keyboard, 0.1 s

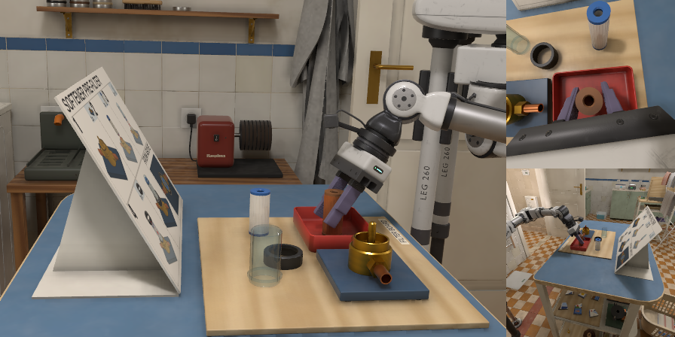R 134 322 982, -53 84 -13, -25 0 97, 39. Base. Camera 371, 1 24 97, 100 -3 0

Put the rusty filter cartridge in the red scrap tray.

> z32
